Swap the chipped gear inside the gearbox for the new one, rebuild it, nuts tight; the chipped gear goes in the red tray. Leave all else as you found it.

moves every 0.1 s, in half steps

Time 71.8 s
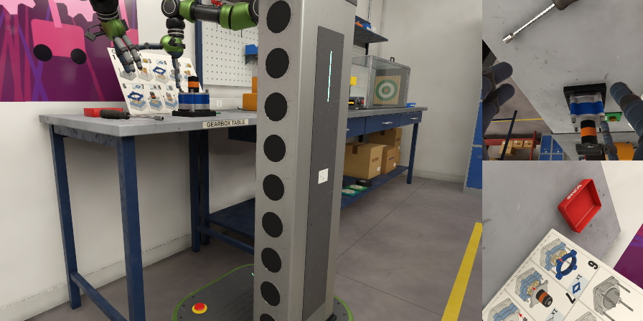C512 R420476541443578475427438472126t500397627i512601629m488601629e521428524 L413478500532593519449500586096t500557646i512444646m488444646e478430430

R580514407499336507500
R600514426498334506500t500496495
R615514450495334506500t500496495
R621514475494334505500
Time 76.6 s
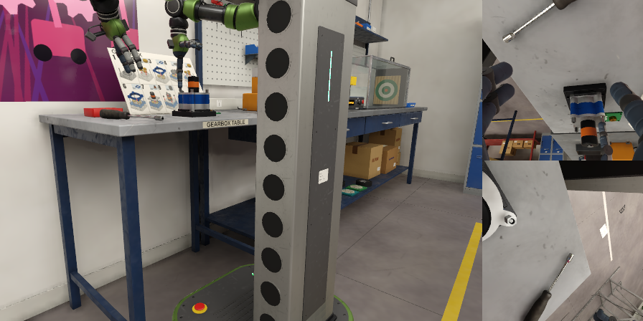C512 R455477532537579452548439437126t500399628i512601629m488601629e525429522 L413478500532593519449500586096t500557646i512444646m488444646e478430430

R564498557492394494500t500495495
R537486537t500494494
R518484516t500493494
Rt500493494
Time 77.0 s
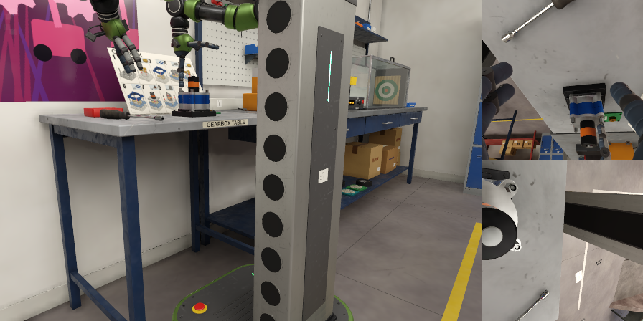C512 R462475539553577466565437459126t500396626i512601629m488601629e525429523 L413478500532593519449500586096t500557646i512444646m488444646e478430430

Rt500498498
Rt500503502
hold
hold
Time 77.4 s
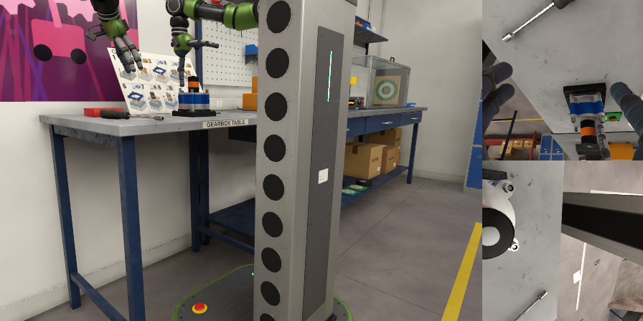C512 R462474538554577465565436459126t500400629i512601629m488601629e524429523 L413478500532593519449500586096t500557646i512444646m488444646e478430430

R478498470500548500500t500498498
R449494448500596500500t500497498
R417492433500638500500
R399490444500652500500
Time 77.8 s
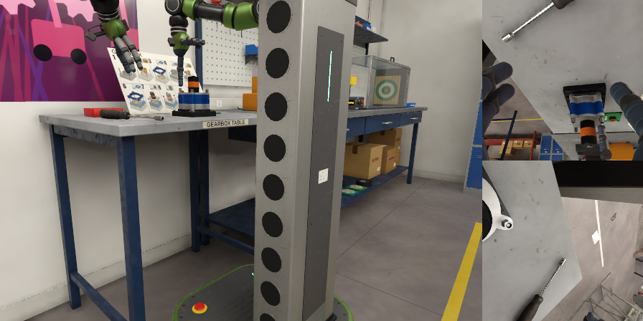C512 R453474530531577444536436433126t500397627i512601629m488601629e524429523 L413478500532593519449500586096t500557646i512444646m488444646e478430430

R387492460500656500500
R383492481500658500500
R387494499500658500500
R398494517500658500500
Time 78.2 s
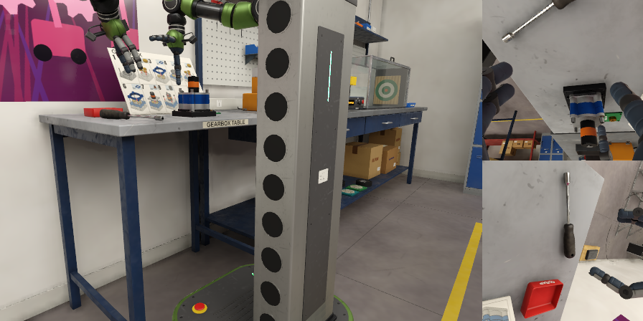C512 R433473527477577440471436429126t500397627i512601629m488601629e523429523 L413478500532593519449500586096t500557646i512444646m488444646e478430430

R416496533502658501500
R438496551502660501500
R465496564502660501500
R495496575500658503500
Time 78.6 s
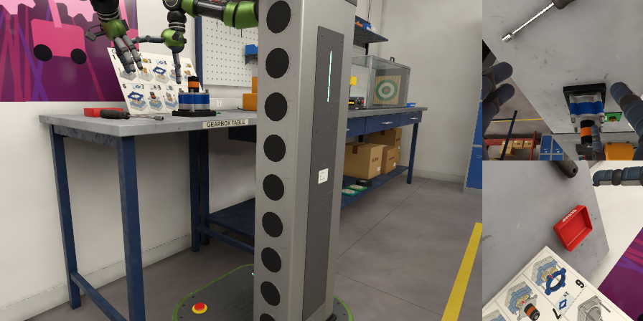C512 R422472536439577481426436477126t500397627i512601629m488601629e525429521 L413478500532593519449500586096t500557646i512444646m488444646e478430430

R526498584500658503500
R554498587502658501500
R579502587500658500500
R603502580500658500500
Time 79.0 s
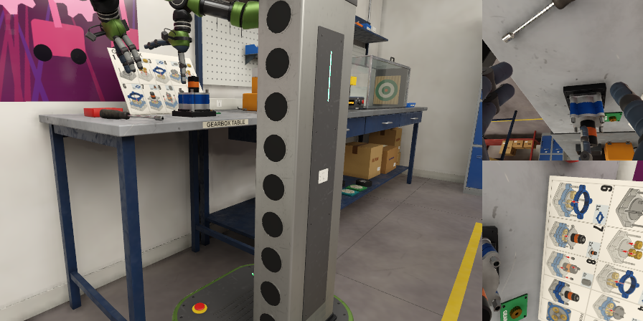C512 R430472551446577535436436542126t500397627i512601629m488601629e531430520 L413478500532593519449500586096t500557646i512444646m488444646e478430430

R621504569500658500500
R635504554500658500500
R638504534501658498500
R638504511501658498500
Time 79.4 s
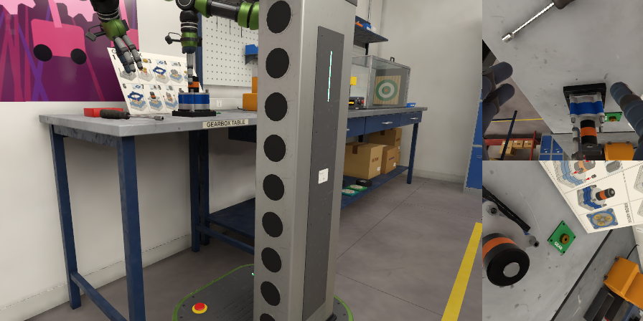C512 R452473561493577564492436577126t500397627i512601629m488601629e537431518 L413478500532593519449500586096t500557646i512444646m488444646e478430430

R629506486501658498500
R618508462500658500500
R602510440500658500500
R585508419500658500500
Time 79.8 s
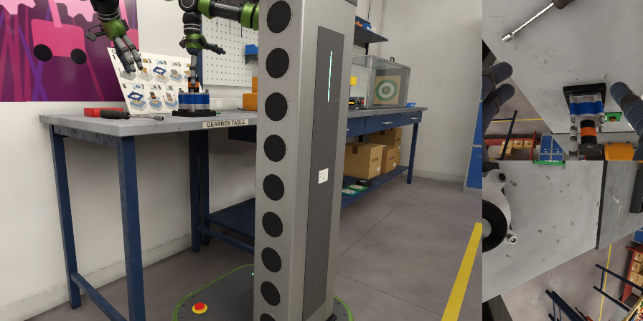C512 R472474555545577546554436555126t500397627i512601629m488601629e539431518 L413478500532593519449500586096t500557646i512444646m488444646e478430430

R564506405500658497500
R540510399498650499500
R519518423498610499500
R506528459500554500500
